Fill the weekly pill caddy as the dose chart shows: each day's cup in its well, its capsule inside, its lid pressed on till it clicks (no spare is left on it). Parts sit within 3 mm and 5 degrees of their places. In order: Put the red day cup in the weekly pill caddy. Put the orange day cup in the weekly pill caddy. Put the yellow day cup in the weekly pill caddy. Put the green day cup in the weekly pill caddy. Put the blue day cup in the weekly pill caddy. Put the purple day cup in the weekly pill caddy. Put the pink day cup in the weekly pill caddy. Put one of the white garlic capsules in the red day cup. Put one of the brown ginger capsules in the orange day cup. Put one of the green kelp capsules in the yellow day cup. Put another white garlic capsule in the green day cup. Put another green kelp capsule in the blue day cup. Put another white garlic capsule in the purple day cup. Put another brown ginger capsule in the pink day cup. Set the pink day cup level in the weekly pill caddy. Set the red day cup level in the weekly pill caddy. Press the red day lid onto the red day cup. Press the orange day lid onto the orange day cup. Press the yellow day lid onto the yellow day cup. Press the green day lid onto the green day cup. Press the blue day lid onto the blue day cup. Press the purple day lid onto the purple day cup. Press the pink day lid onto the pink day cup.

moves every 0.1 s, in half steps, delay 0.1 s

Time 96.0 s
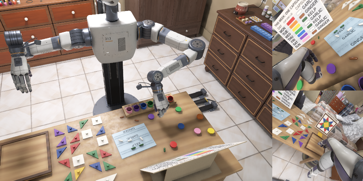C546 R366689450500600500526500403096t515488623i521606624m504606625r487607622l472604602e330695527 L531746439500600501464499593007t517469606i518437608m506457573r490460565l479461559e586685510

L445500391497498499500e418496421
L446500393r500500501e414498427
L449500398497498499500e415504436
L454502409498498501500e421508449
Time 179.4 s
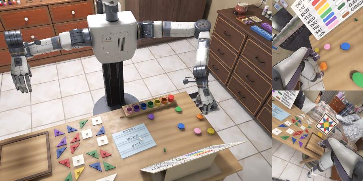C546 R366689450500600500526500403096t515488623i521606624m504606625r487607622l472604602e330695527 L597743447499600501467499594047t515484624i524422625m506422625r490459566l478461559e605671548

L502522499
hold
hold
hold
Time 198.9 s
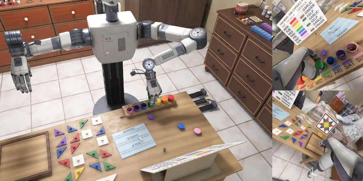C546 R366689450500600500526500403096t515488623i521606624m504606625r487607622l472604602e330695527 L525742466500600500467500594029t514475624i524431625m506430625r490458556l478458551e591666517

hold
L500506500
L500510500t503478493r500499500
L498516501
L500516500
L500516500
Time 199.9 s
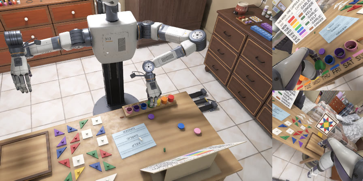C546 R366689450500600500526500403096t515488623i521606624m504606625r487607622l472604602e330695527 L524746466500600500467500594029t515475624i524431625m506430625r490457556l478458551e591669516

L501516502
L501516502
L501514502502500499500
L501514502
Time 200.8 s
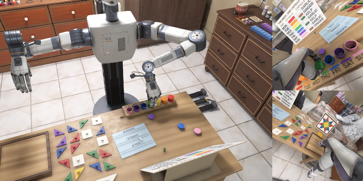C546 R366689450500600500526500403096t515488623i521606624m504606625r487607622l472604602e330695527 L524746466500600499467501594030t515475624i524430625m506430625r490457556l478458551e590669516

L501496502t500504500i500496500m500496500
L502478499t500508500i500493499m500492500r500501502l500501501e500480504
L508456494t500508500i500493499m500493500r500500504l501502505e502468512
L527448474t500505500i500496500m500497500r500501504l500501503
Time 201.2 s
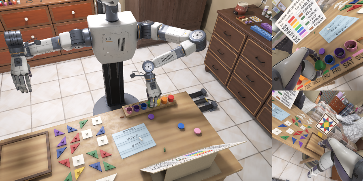C546 R366689450500600500526500403096t515488623i521606624m504606625r487607622l472604602e330695527 L525744466500600500467500594043t515482624i524424625m507423625r490457557l478459552e591666517

L551454455t500501500r500503504l501501505
L574472434i500501500r500503504l501501504
L584488424r500501505
L591498419l500500502
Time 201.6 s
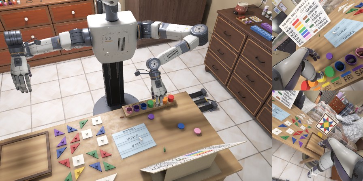C546 R366689450500600500526500403096t515488623i521606624m504606625r487607622l472604602e330695527 L535736458500600500467500594047t515484624i524422625m507422625r490460563l479461558e595664524

L591500419
L591500419l500500501e505502509
L589502420
L586504423
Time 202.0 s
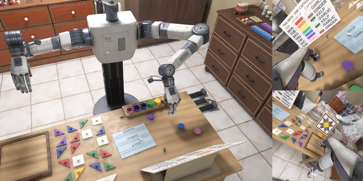C546 R366689450500600500526500403096t515488623i521606624m504606625r487607622l472604602e330695527 L552736442500600501467499594047t515484624i524423625m507422625r490460566l479461559e596664527

L576514430
L557532450
L533548469
L514550488
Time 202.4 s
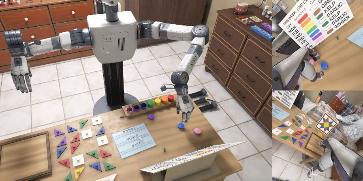C546 R366689450500600500526500403096t515488623i521606624m504606625r487607622l472604602e330695527 L566740431500600501467499594047t515484624i524423625m507422625r490460566l479461559e595668524

L504540495
L502522499
hold
hold
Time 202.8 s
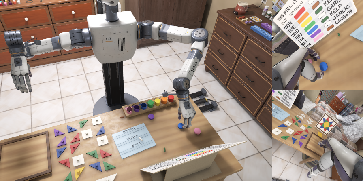C546 R366689450500600500526500403096t515488623i521606624m504606625r487607622l472604602e330695527 L567747430500600500467500594047t515484624i524423625m507422625r490460566l479461559e595670523

hold
L498518501
L497536499e494508489
L497546499
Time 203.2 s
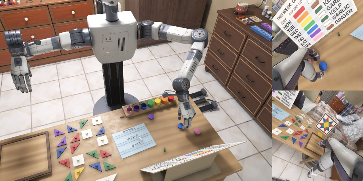C546 R366689450500600500526500403096t515488623i521606624m504606625r487607622l472604602e330695527 L567750430500600500467500594047t515484624i524423625m507422625r490460566l479461559e595671522

L499538498
L500524500
hold
hold
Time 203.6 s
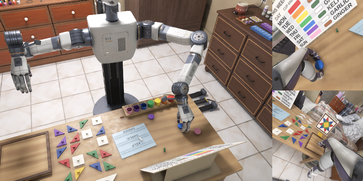C546 R366689450500600500526500403096t515488623i521606624m504606625r487607622l472604602e330695527 L567755430500600500467500594047t515484624i524423625m507422625r490460566l479461559e594673521

hold
Lt500489500i500511500m500511500
hold
Lt501497500i499501500m500501500
Lt501490498i499503499m500502499r500500498l500500499
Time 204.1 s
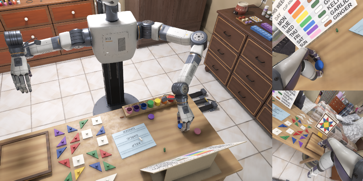C546 R366689450500600500526500403096t515488623i521606624m504606625r487607622l472604602e330695527 L567755430500600500467500594032t514477625i524430625m507430625r490460566l479461559e594673521

Lt502481495i499508498m499507497r500500497l500500497
Lt502478493i499511497m499510496r500500497l501500497
L500488500t502480494i498511497r500500497
L500468500t502479494i498513497m500511497r500500497l501499498
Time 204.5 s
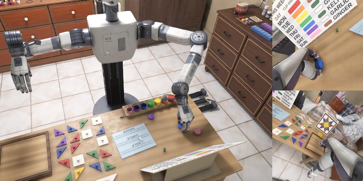C546 R366689450500600500526500403096t515488623i521606624m504606625r487607622l472604602e330695527 L567755430500600500467500594029t515474624i524429625m506430624r490460563l479461557e594673521

L491442505l500500498
L478424514r500500497l500500498
L455426530l500500498
L430448548r500499497l500499498
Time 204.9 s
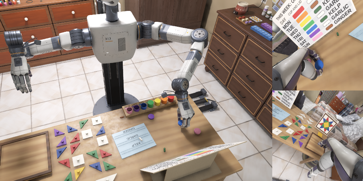C546 R366689450500600500526500403096t515488623i521606624m504606625r487607622l472604602e330695527 L564744431500600500467500594029t515474624i524430625m506430625r490460559l479460554e595668524

L407474560
L398492565
L395500567500500500500r500499499l500499498e483488475
L398502567
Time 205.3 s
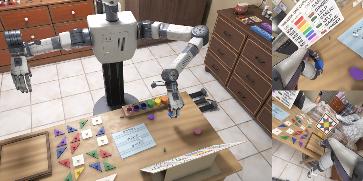C546 R366689450500600500526500403096t515488623i521606624m504606625r487607622l472604602e330695527 L547739442500600500467500594029t515474624i524430625m506430625r490459557l478459552e594665522

L399500566
L405500564r499499499
L413502557
L422504550
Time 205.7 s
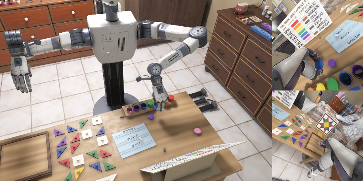C546 R366689450500600500526500403096t515488623i521606624m504606625r487607622l472604602e330695527 L528739454500600499466501594029t515474624i524430625m506430625r490458556l478458551e589664515

L436504541
L448506534
L463508524
L478514514
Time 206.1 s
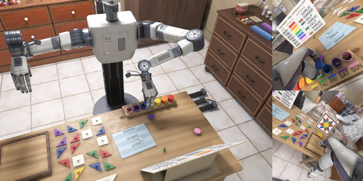C546 R366689450500600500526500403096t515488623i521606624m504606625r487607622l472604602e330695527 L516740461500600499466501594029t515474624i524430625m506430625r490458556l478458551e583665508

L489512506
hold
L498502501
hold
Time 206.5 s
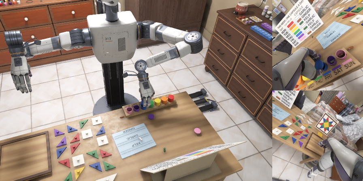C546 R366689450500600500526500403096t515488623i521606624m504606625r487607622l472604602e330695527 L514742463500600500466500594029t515474624i524430625m506430625r490458556l478458551e582666506

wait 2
L500506500
L500512500
L500516500
L500516500
L500514500
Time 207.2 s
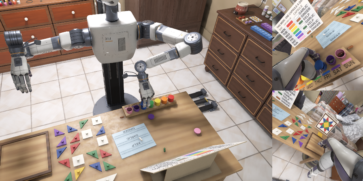C546 R366689450500600500526500403096t515488623i521606624m504606625r487607622l472604602e330695527 L514744463500600500466500594029t515474624i524430625m506430625r490458556l478458551e582668506

L500514500
L500512500
L500512500
L500514500e495502496
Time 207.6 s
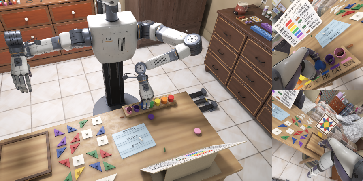C546 R366689450500600500526500403096t515488623i521606624m504606625r487607622l472604602e330695527 L514746463500600500466500594029t515475624i524430625m506430625r490458556l478458551e582669505

L500516500
L500516500
hold
hold
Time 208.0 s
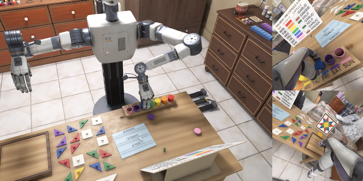C546 R366689450500600500526500403096t515488623i521606624m504606625r487607622l472604602e330695527 L514746463500600499467501594029t514475624i524430625m506430624r490458556l478458551e581668505

L501508502t501489498i499506499m500505499
L501502502t501500500i500501500m500501500
L501500502t500502500i500498500m500498500
L501496502t500504500i500496500m500496500
L502482499500494500500t500508500i500493500m500493500r500501502l500501501
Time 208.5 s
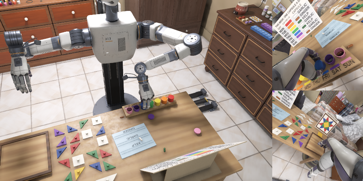C546 R366689450500600500526500403096t515488623i521606624m504606625r487607622l472604602e330695527 L514746463500600500467500594035t515477624i524428625m506428625r490458556l478458551e581668505

L504466495500486500500i500493500m500493500r501503503l501502505
L508462485500476500500i500497500m500497500r500501506l500501504
L514468475500468500500r500501504l501502504
L521480466500462500500r500500503l501501504
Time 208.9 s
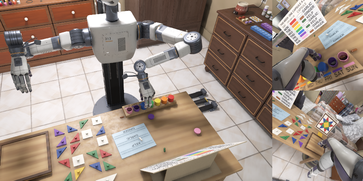C546 R366689450500600500526500403096t515488623i521606624m504606625r487607622l472604602e330695527 L515740460500600500454500589047t515484624i524422625m506422625r490460561l478460555e580665505

L525488462500460500500r500500502l501501504
L525496462500460500500r500500502
L524500460500462500500r500500502
L525506462500462500500r500500502
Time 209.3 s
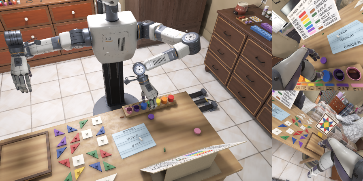C546 R366689450500600500526500403096t515488623i521606624m504606625r487607622l472604602e330695527 L520738453500600500433500574047t515484624i524422625m506422625r490460564l479461559e577665502

L523514463500462500500r500500502
L518526470500462500500
L513534477500464500500
L508536489500476500500
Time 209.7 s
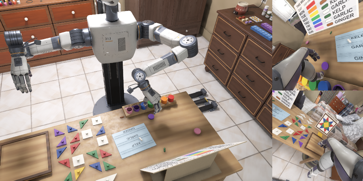C546 R366689450500600500526500403096t515488623i521606624m504606625r487607622l472604602e330695527 L524743447500600500416500555047t515484624i524422625m506422625r490460566l479461559e573669498

L504532495499488498500
L502520499
L500508500
hold
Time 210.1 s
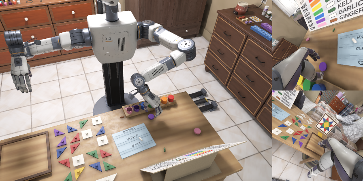C546 R366689450500600500526500403096t515488623i521606624m504606625r487607622l472604602e330695527 L525747447500600500414501550047t515484624i524422625m506422625r490460566l479461559e572672497

hold
L500518500
L500536500
L498546501
L500540500
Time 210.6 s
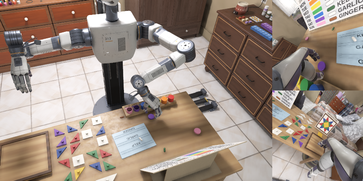C546 R366689450500600500526500403096t515488623i521606624m504606625r487607622l472604602e330695527 L525752447500600500414500550047t515484624i524422625m506422625r490460566l479461559e571675496

L500524500
hold
hold
hold
Lt500488500i500511500m500511500
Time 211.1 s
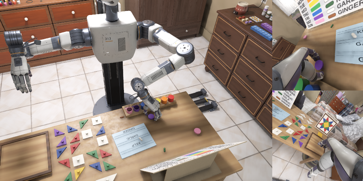C546 R366689450500600500526500403096t515488623i521606624m504606625r487607622l472604602e330695527 L525755447500600500414501550047t515484624i524422625m506422625r490460566l479461559e571676495

Lt501494500i500502500m500502500
Lt500497500i500503500m500502500
Lt500502500i500505500m500504500
Li500505500m500504500
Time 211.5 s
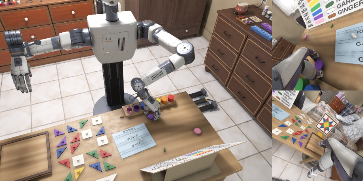C546 R366689450500600500526500403096t515488623i521606624m504606625r487607622l472604602e330695527 L525755447500600500414501551035t515479624i524429625m506428625r490460566l479461559e571676496

Li500505500m500504500
Lt501494499i500502499
Lt501484497i499506498m500505498r500499498l500499498
Lt502476494i498509498m500509497r500500497l501500497
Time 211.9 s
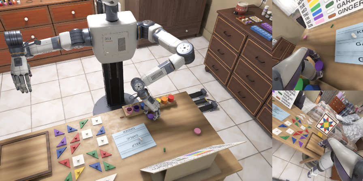C546 R366689450500600500526500403096t515488623i521606624m504606625r487607622l472604602e330695527 L525755447500600500414501550031t515478624i524432625m506431625r490460565l479461559e571676496

Lt502477494i498511497m500510496r500500497l501500497
L500488500500504500500t502477494i498513497m500511496r500500497l501500497
L500468500500508500500r500500497
L493446504500516500500r500500497l500500498
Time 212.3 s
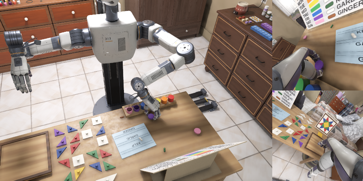C546 R366689450500600500526500403096t515488623i521606624m504606625r487607622l472604602e330695527 L525753447500600499415501552029t515476624i523432625m506432625r490460561l479461555e572675496

L485428510500528500500r500500497l500500498
L466430520500538500500
L444448532500542500500r500499498l500499498
L430472539503540501500e486470494
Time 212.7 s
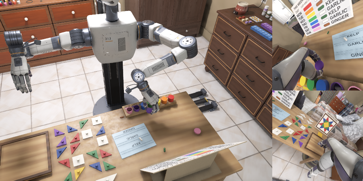C546 R366689450500600500526500403096t515488623i521606624m504606625r487607622l472604602e330695527 L519741450500600499428501570029t515476624i523432625m506432625r490460558l479460553e573667498

L428490540503538501500e477482487
L435500536500532500500r499499499l500499499
L446506531500526500500
L462510522500516500500
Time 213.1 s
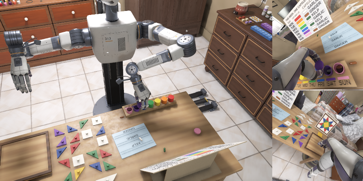C546 R366689450500600500526500403096t515488623i521606624m504606625r487607622l472604602e330695527 L506740457500600500445500583029t515476624i523432625m506432625r490459557l478459551e569665496

L477512512r500499499l500499499
L489512506
L496508502
hold
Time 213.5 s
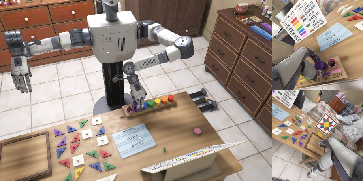C546 R366689450500600500526500403096t515488623i521606624m504606625r487607622l472604602e330695527 L503742459500600500448500585029t515476624i523432625m506432625r490458556l478458551e567666494

L500500500
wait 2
L501506497
L501510497
L502516499
L500516500
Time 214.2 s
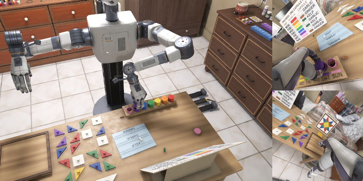C546 R366689450500600500526500403096t515488623i521606624m504606625r487607622l472604602e330695527 L503743458500600500448500585029t515476624i523432625m506432625r490458556l478458550e567667494

L500516500
L500514500
L500512500
L500512500
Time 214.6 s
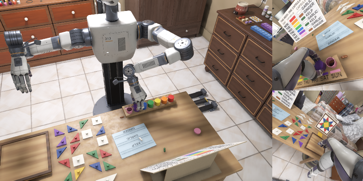C546 R366689450500600500526500403096t515488623i521606624m504606625r487607622l472604602e330695527 L503746458500600500448500585029t515476624i523432625m506432625r490458556l478458550e567669493

L500514500
L500516500
hold
hold
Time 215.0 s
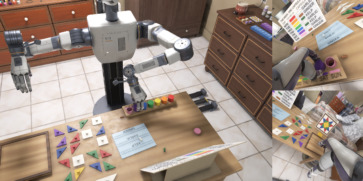C546 R366689450500600500526500403096t515488623i521606624m504606625r487607622l472604602e330695527 L503746458500600499447501585029t515476624i523432625m506432624r490458556l478458550e567669493

L501508502t501482496i499509498m500508498r500499500
L501502502t500494499i500503499m500503499
L501500502t500501500i500499500m500499500r500501500
L500494500t500503500i500497500m500497500r500501500
L500476500500502500500t500505500i499495500m500495500
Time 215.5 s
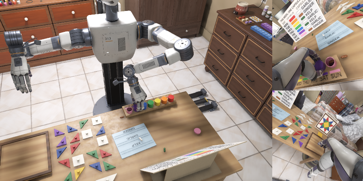C546 R366689450500600500526500403096t515488623i521606624m504606625r487607622l472604602e330695527 L503746458500600500448500585034t515479624i524430625m506430625r490458556l478458550e567669493

L505454497t500507500i499491500m500491500r500501504l501502502
L533448485500504500500t500505500i500493500m500494500l501502505
L564456471500506500500i500497500r500501507l500501504
L593474458500506500500l499499504
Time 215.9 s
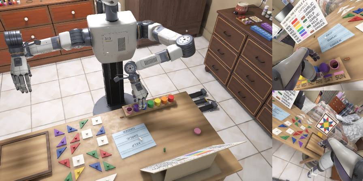C546 R366689450500600500526500403096t515488623i521606624m504606625r487607622l472604602e330695527 L508738456500600500450500586047t514485624i523422625m506423625r490459561l479460555e572664498

L608490452500506500500t501500500m500499501r500500504l500501504
L614500449500508500500r500500502l501501504
L615500448500508500500r500500502
L614500447500508500500
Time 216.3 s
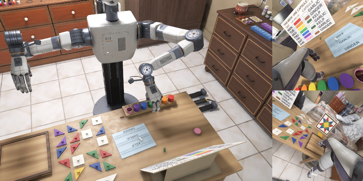C546 R366689450500600500526500403096t515488623i521606624m504606625r487607622l472604602e330695527 L529736447500600500454500589048t515485624i523422625m506422626r490460565l479461559e586664511

L614498447500506500500
L613500448500506500500
L615500448498506501500
L614502449498508501500e523506535
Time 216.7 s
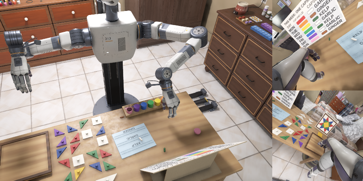C546 R366689450500600500526500403096t515488623i521606624m504606625r487607622l472604602e330695527 L551736437500600501458499591048t515485624i523422625m506422626r490460566l479461559e593666521

L614500449497508499500
L614498447499508498500
L613500448500506500500
L609502450500506500500
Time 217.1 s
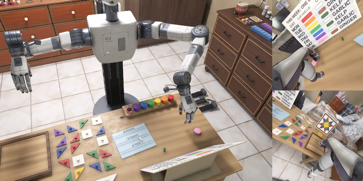C546 R366689450500600500526500403096t515488623i521606624m504606625r487607622l472604602e330695527 L573736428500600501463499593048t515485624i523422625m506422626r490460566l479461559e596667525

L600508454497506499500
L572530469497506499500
L542548480
L514554493500504500500
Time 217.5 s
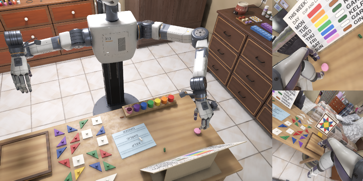C546 R366689450500600500526500403096t515488623i521606624m504606625r487607622l472604602e330695527 L588741421500600500466500594048t515485624i523422625m506422626r490460566l479461559e596671524

L503542496
L500524500
hold
hold
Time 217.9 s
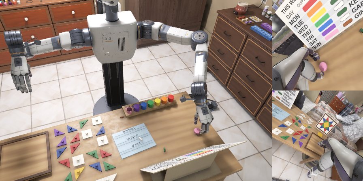C546 R366689450500600500526500403096t515488623i521606624m504606625r487607622l472604602e330695527 L589747421500600500467500594048t515485624i523422625m506422626r490460566l479461559e595674522

hold
L498518501
L498536501
L498548501e493514488
L500540500
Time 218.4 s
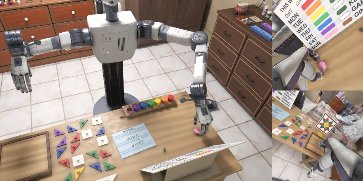C546 R366689450500600500526500403096t515488623i521606624m504606625r487607622l472604602e330695527 L588751421500600500467500594048t515485624i523422625m506422626r490460566l479461559e595676521

L500522500
L500508500
hold
hold
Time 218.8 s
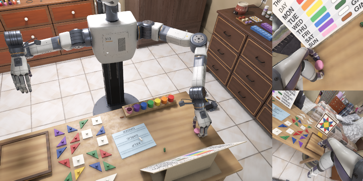C546 R366689450500600500526500403096t515488623i521606624m504606625r487607622l472604602e330695527 L588755421500600500467500594048t515485624i523422625m506422626r490460566l479461559e594676521

hold
Lt500488500i501511500m500512500
Lt500494500i500503500m500503499
Lt500497500i500503500m500504499
Lt499500500i500502500m500502500
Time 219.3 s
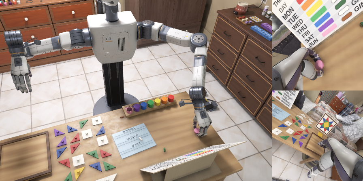C546 R366689450500600500526500403096t515488623i521606624m504606625r487607622l472604602e330695527 L588755421500600500467500594036t515478624i524427625m506427625r490460566l479461559e594676521

Lt500490498i500507499m500507499r500500499l500500499
Lt501481495i499511497m500511497r500500497l500500497
Lt502477493i499512497m499512496
Lr500500497l501499497
